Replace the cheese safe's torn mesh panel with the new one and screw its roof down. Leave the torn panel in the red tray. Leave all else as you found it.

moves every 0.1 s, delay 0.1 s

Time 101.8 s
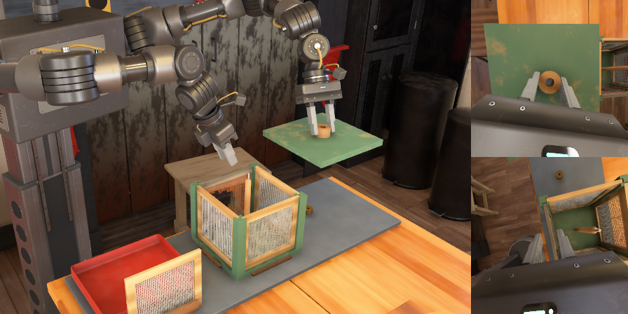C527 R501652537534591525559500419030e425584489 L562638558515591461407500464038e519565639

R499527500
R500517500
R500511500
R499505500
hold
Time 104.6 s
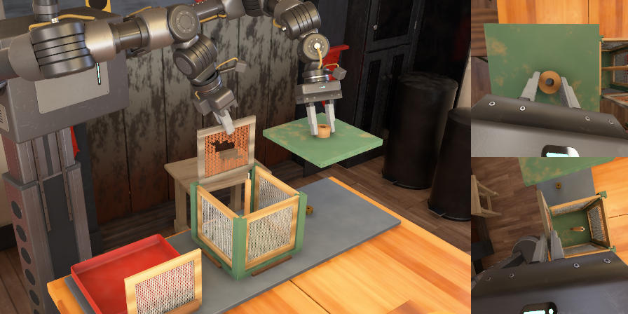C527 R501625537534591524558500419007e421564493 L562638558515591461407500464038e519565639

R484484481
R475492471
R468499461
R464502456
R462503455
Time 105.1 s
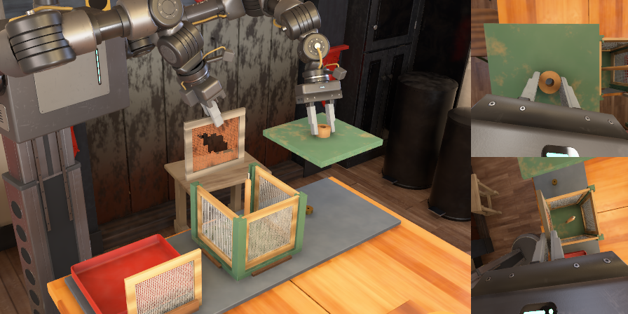C527 R491619524535591524558500418007e410562478 L562638558515591461407500464038e519565639

R462503457
R463503458
R464503458
R465503459e460502474
R467503461e459495479
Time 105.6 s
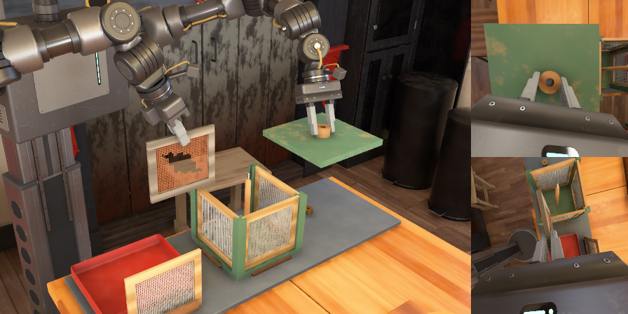C527 R473621502535591524558500419007e391565460 L562638558515591461407500464038e519565639

R475502471e468492487
R484501482
R492501492
hold
hold
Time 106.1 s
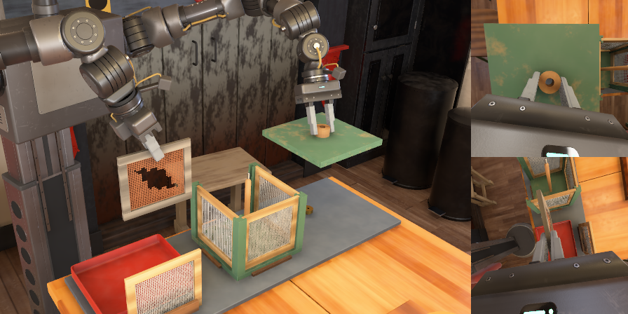C527 R464622491534591525558500419007e381564456 L562638558515591461407500464038e519565639

hold
hold
R498502499499500499500
R497507499497500498500
R494517497494500496500
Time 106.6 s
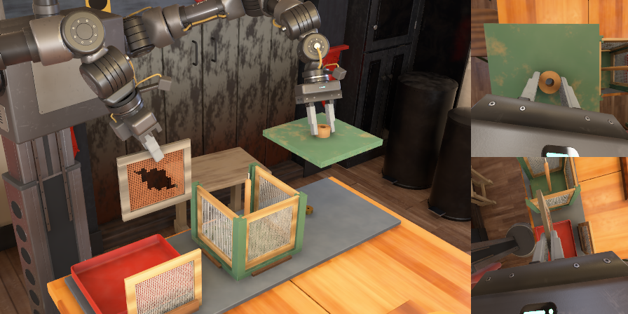C527 R464623491535591524558499419007e381564455 L562638558515591461407500464038e519565639

R491525494491500494500
R487534491488500491500
R485538490486499490500
R483542490485500490500
R484541491485500489500
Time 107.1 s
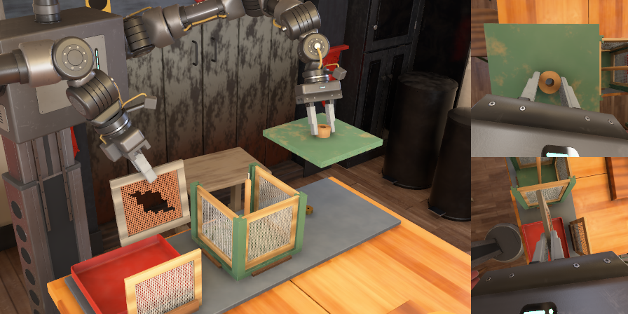C527 R459638487547588507557476421007e374574450 L562638558515591461407500464038e519565639

R484542491485500489500
R485541491485500490500
R487537490487500492500
R491532492491500493500e494529494
R496527493495500496500
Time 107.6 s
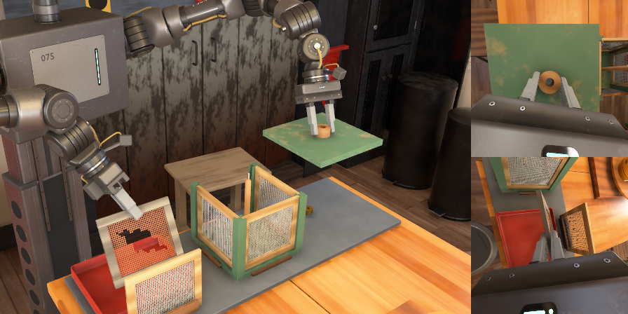C527 R452658482561578488551450430007e370589446 L562638558515591461407500464038e519565639

R499523495497500498500
R502519496
R502517496
R502512496
R501507498500500500529
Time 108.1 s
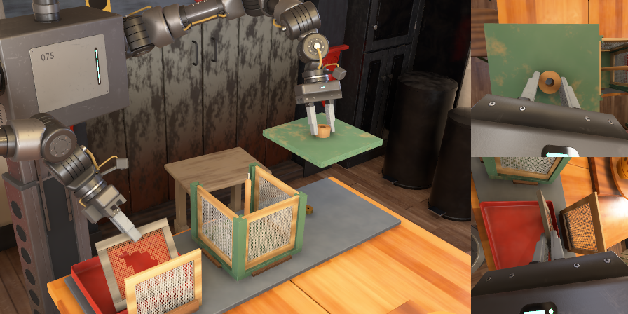C527 R453668480563576485549446432007e368598445 L562638558515591461407500464038e519565639

R500503499
hold
hold
R499500501
R497505504
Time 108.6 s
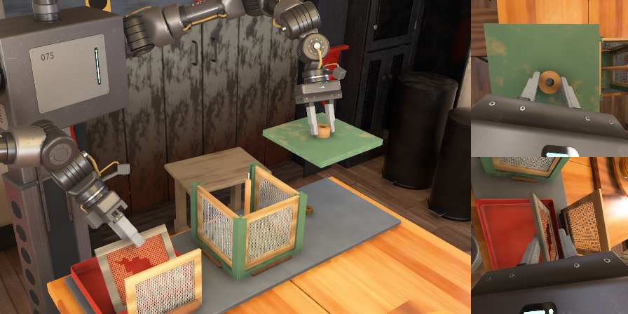C527 R453670479563576485549446432036e368599445 L562638558515591461407500464038e519565639

R494510508
R492517512
R490521514
R490524513
R491525512
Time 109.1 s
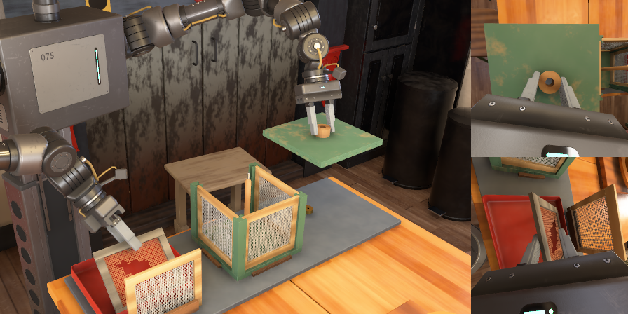C527 R450677484563576485549446432036e369606445 L562638558515591461407500464038e519565639

R492526511e498523502
R492526511
R492524510
R494520509
R495513506
